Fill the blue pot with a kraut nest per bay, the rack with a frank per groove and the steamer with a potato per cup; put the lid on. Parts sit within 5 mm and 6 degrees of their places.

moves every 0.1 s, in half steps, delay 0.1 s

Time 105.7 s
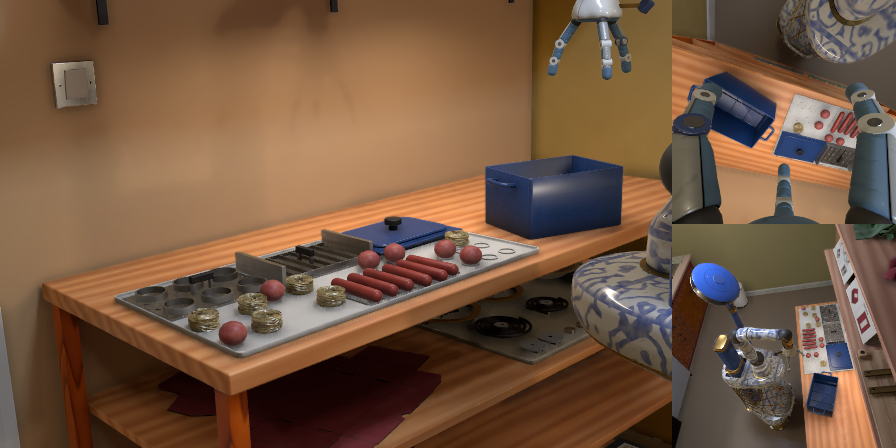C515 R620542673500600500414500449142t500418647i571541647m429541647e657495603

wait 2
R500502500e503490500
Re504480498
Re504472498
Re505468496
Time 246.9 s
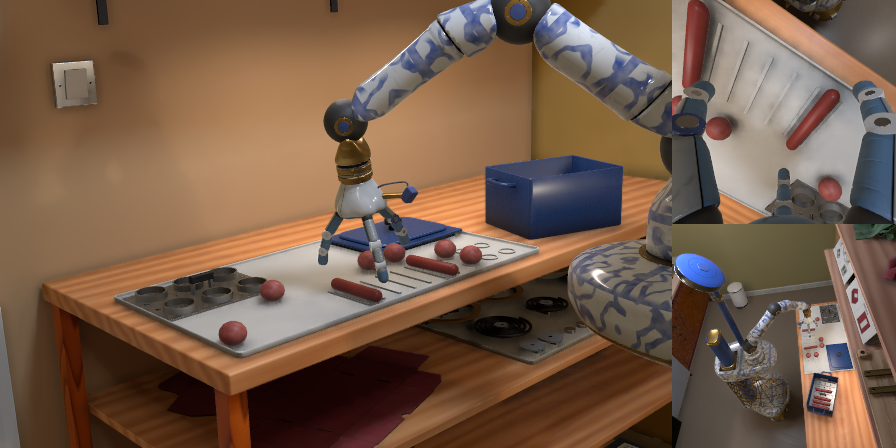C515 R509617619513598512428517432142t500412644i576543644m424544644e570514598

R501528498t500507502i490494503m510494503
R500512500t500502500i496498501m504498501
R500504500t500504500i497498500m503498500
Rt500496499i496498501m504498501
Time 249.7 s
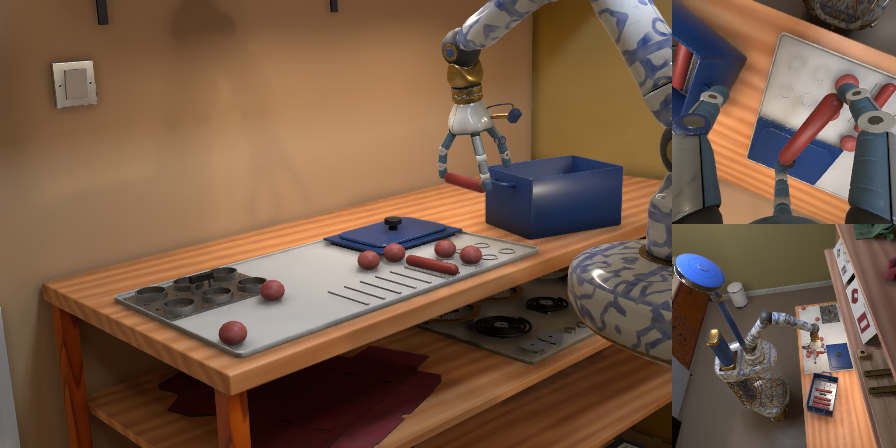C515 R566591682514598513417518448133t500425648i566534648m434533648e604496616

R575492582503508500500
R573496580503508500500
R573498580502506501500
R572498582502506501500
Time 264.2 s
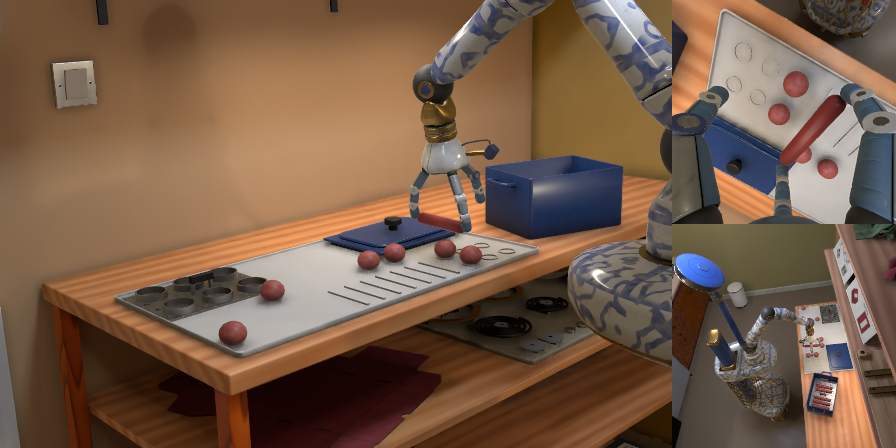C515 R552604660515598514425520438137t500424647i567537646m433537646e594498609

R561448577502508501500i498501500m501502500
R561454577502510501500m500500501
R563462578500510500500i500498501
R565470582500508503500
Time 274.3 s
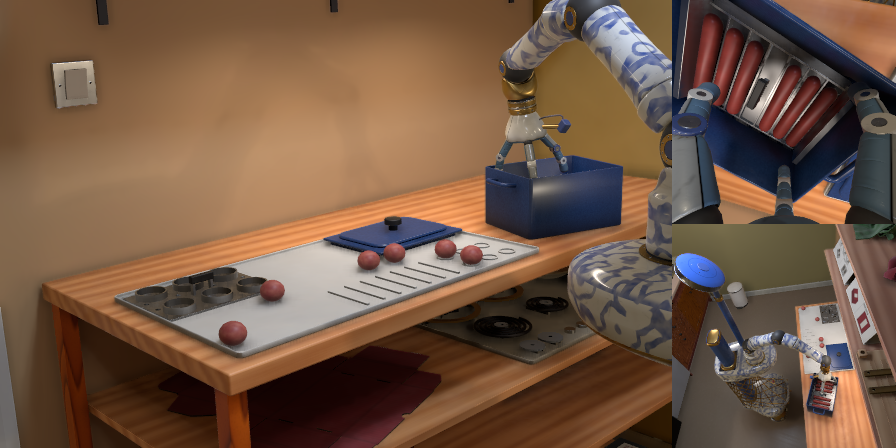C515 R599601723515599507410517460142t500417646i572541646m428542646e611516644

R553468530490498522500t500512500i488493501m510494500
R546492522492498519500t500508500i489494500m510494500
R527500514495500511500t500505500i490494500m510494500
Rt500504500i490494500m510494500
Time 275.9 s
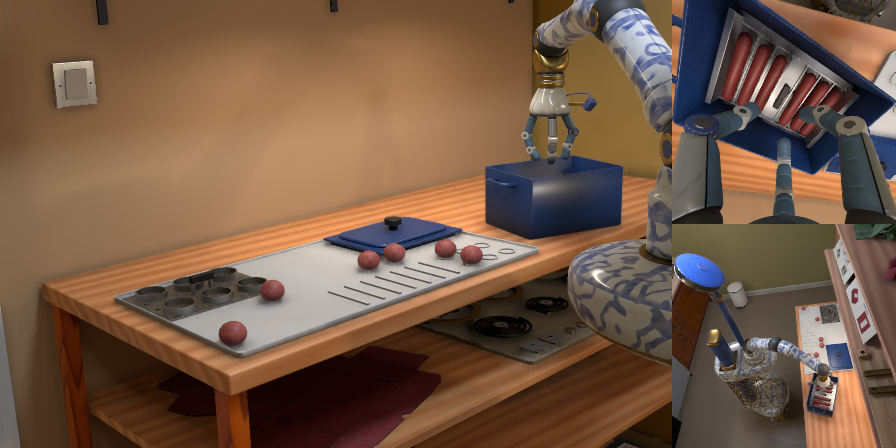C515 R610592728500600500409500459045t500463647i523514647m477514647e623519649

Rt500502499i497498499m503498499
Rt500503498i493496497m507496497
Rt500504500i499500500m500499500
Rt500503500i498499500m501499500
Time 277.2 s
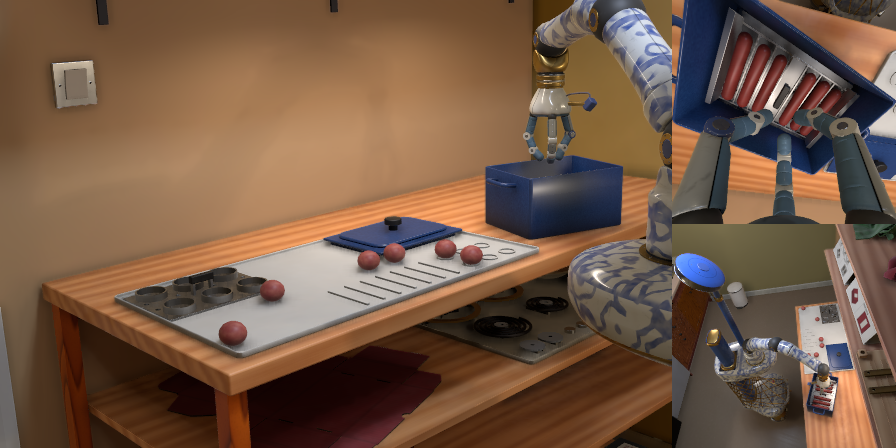C515 R610592728500600500409500459029t500477647i519511647m481512647e623519649

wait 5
R500512500
R500528500
R500548500
R498562499
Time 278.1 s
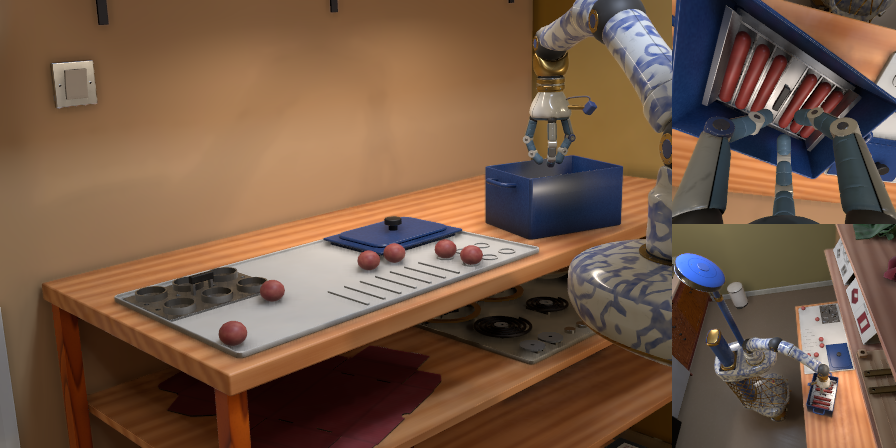C515 R610595728500600500409500459029t500477647i519511647m480511647e622519649

R498564499
R498556499
R501542498e491514506
R500528500
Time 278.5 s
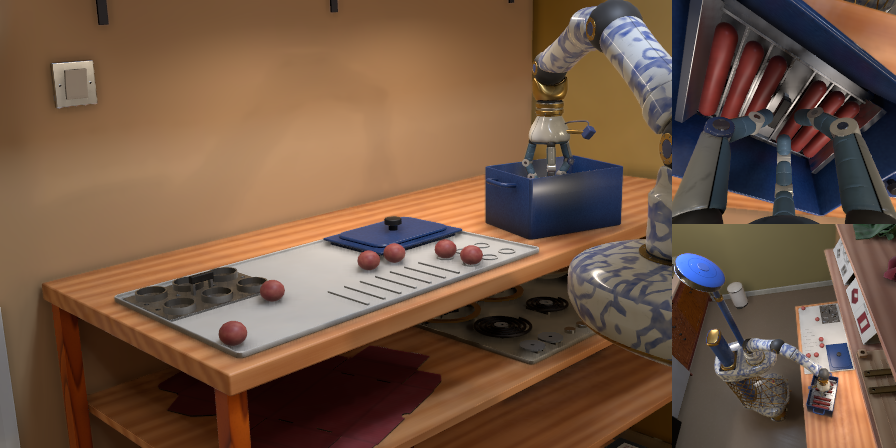C515 R609609728500600500409500459029t500477647i519511647m480511647e622523652

hold
R500502500
Rt500503500i497498500m502499500
Rt500505500i495497500m504498500
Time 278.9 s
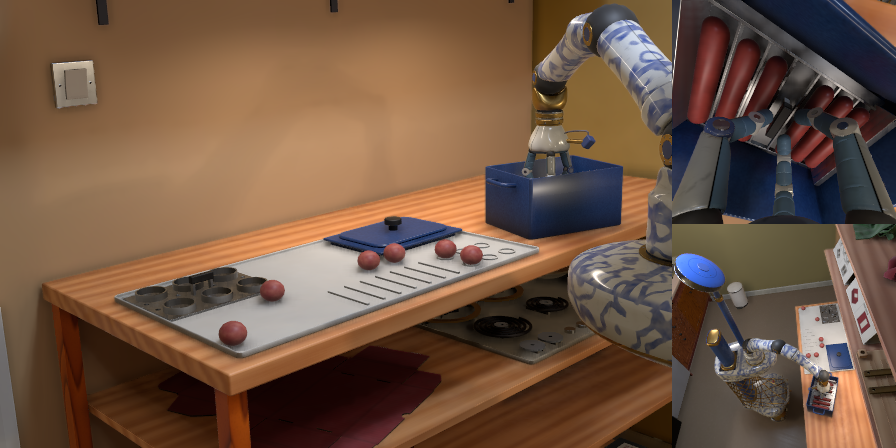C515 R609612728500600500409500459029t500477647i519511647m480511647e621525652

Rt500505500
Rt500499500i495497500m504498500
Rt500499500i495497500m504498500
Ri495497500m504497500
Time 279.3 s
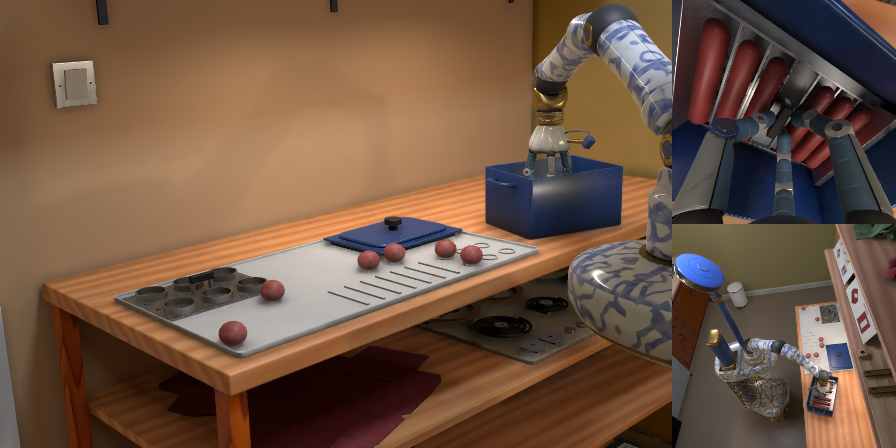C515 R610612728500600500409500459022t500480647i515509647m483510647e621524652

Ri495497500m504497500
Ri495497500m504497500
Ri495497500m505498500
Ri499499500m505498500
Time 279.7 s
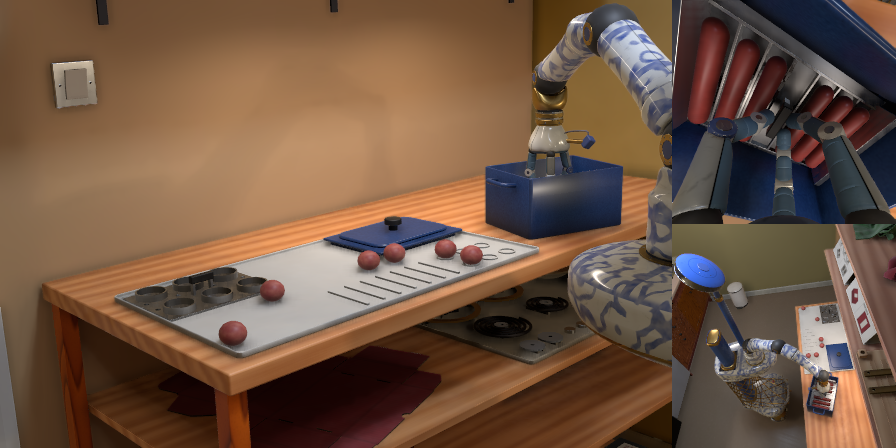C515 R609612728500600500409500459014t500479647i509505647m488506647e621524652

Ri500500499m505497500
Rm505497500
Rt500504498i495497497m503498498
Rt500508497i490494495m507495495
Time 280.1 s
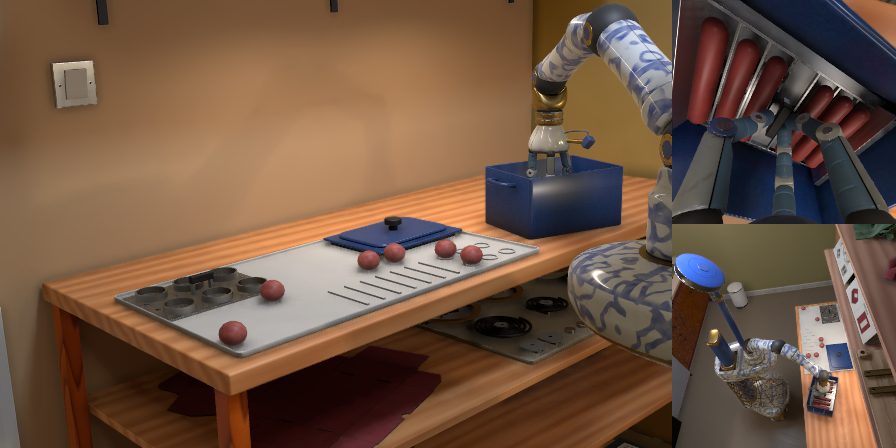C515 R609612728500600500409500459010t500479647i508505647m493504648e621524652

Rt500512495i485491491m512493491
Rt500512495i485491491m513492491
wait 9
R503500500
R506500499t500509497i490494494m510495494
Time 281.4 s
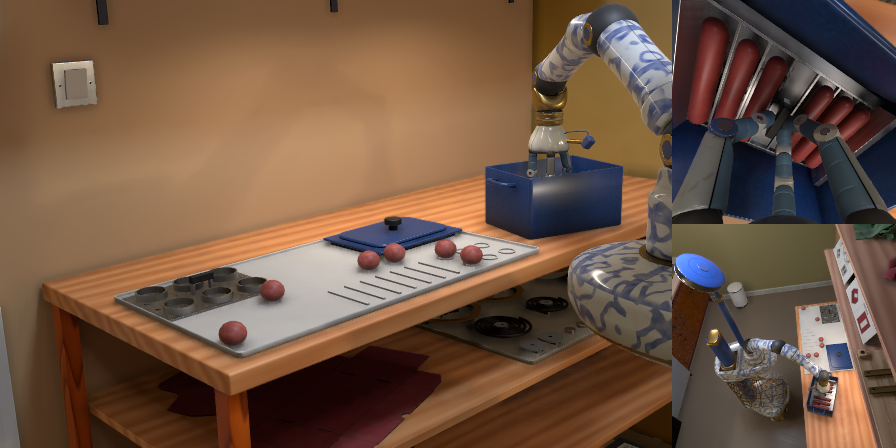C515 R609612728500600500409500459006t500480647i505503646m494503646e621524652

Rt500503499i496498498m503498498
Rt500499500i501500500m499500500
Rt500498500i501500500m499500500
R500500500t500498500i502500500m499500500
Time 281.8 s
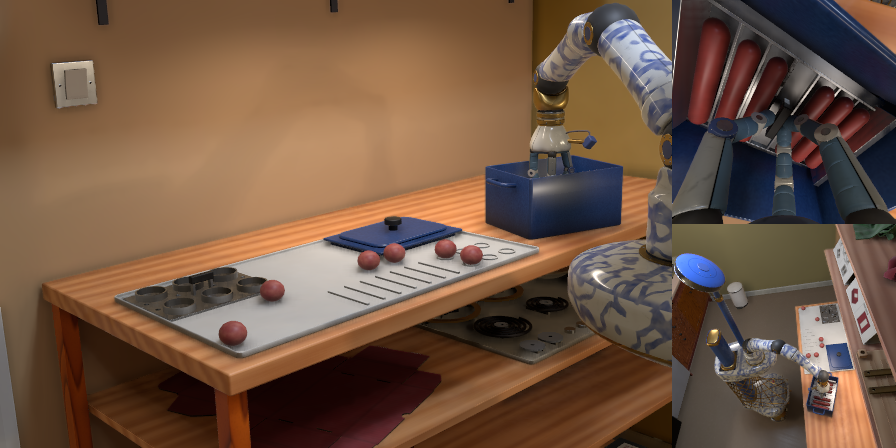C515 R610612728500600500409500459009t500479647i506505647m492505647e621524652

Rt500498500i502501500m498501500
Rt500495500i507503500m494503500
Rt500494499i514507499m488507499
Rt500496500i512506500
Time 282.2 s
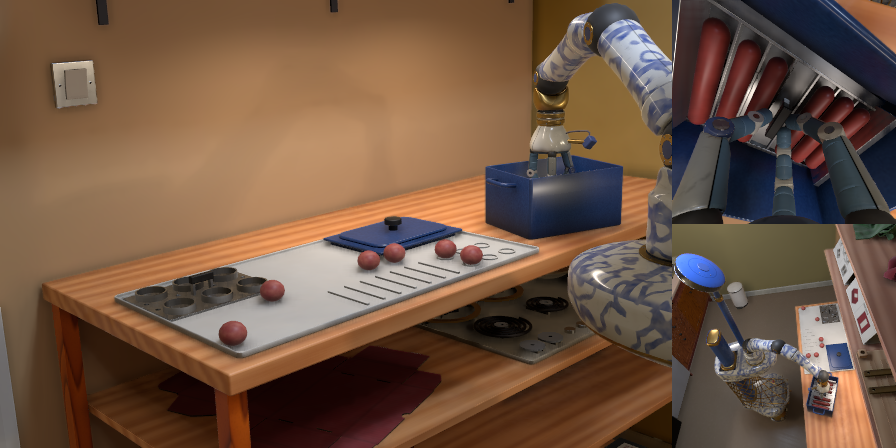C515 R610612728500600500409500459017t500475647i510506646m489506647e621524652

Rt500499500m493504500
Rt500501500
Rt500502500
Rt500503500
Rt500504500
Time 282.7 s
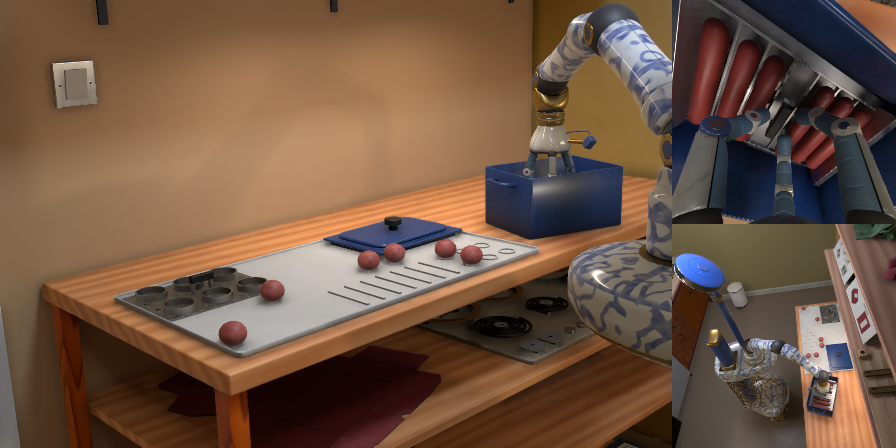C515 R610612728500600500409500459032t500473647i520511646m480511646e621524652

hold
hold
hold
R500480500
R500458500
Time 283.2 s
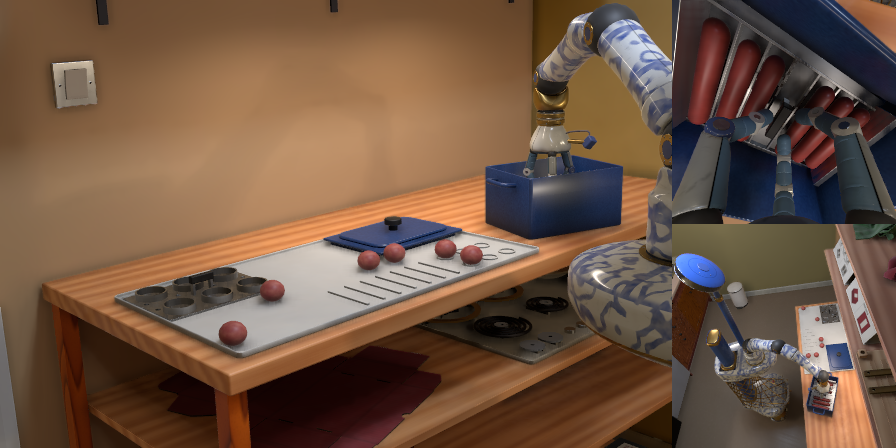C515 R610612728500600500409500459030t500477647i520511646m480511646e621524652

R500432500
R494418498500502500500t500498500i501501500m498501500
R470428491500512500500
R441450483502522501500i501501500
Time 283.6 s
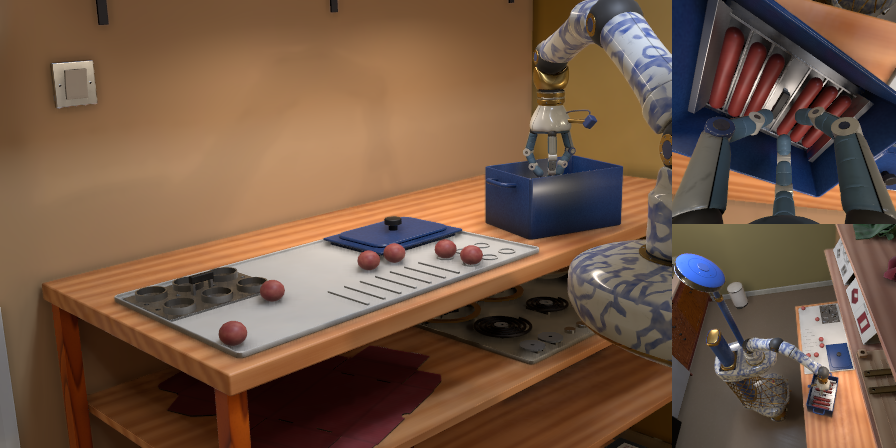C515 R610599728500600500409500459031t500477647i520512647m480512647e622520649

R420476478502530501500
R412494472500534503500
R409500473502534504500
R407500472502536504500
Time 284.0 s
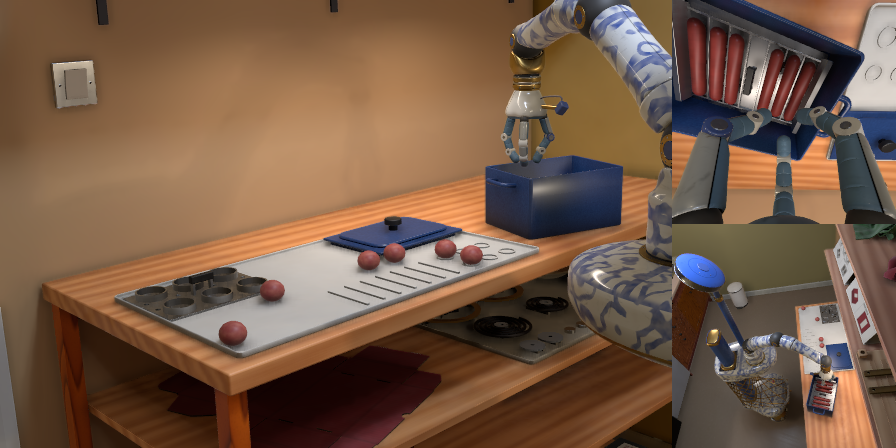C515 R594592723499600501402499480034t500475647i521512647m478512647e614516645

R406502471502536504500
R406504471502536504500
R407506472502536504500
R407510472501536506500
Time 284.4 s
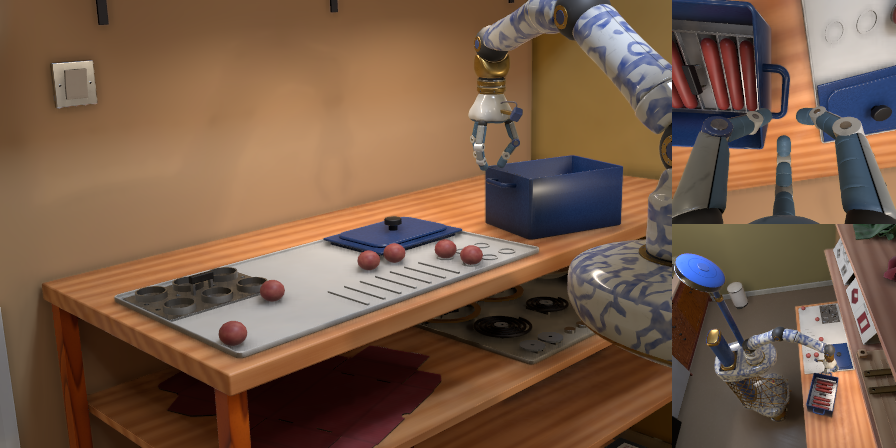C515 R575593718497600503400497503034t500475647i521513647m478512647e604516641

R409516473501534506500
R409522473501534506500
R406528473501536506500
R406532471501536506500
